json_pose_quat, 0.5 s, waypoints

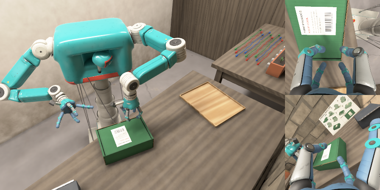R 399 -158 949, 89 44 -13, -11 -7 -99, 39, tips 0 -26 123, 96 0 108, 0 26 123, -93 0 111. L 449 110 934, 1 -1 -100, -62 -79 0, 51, tips 0 32 124, 32 0 123, 0 -32 124, -32 0 123. Base. Camera 1105 -14 1676, -71 20 -67, 29 96 -2
{"right": {"position": [0.399, -0.158, 0.949], "rotation": [0.559, -0.641, 0.394, -0.349], "gripper": 0.039, "thumb": [0.000, -0.026, 0.123], "index": [0.096, 0.000, 0.108], "middle": [0.000, 0.026, 0.123], "ring": [-0.093, 0.000, 0.111]}, "left": {"position": [0.449, 0.110, 0.934], "rotation": [0.004, 0.945, -0.326, 0.006], "gripper": 0.051, "thumb": [0.000, 0.032, 0.124], "index": [0.032, 0.000, 0.123], "middle": [0.000, -0.032, 0.124], "ring": [-0.032, 0.000, 0.123]}, "base": [0.000, 0.000, 0.000]}

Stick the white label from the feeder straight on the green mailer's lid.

{"right": {"position": [0.399, -0.158, 0.948], "rotation": [0.556, -0.642, 0.396, -0.349], "ring": [-0.097, 0.000, 0.108]}, "left": {"position": [0.417, 0.195, 0.965], "rotation": [0.004, 0.945, -0.326, 0.005], "gripper": 0.064, "thumb": [0.000, 0.039, 0.124], "index": [0.040, 0.000, 0.123], "middle": [0.000, -0.040, 0.124], "ring": [-0.040, 0.000, 0.123]}}
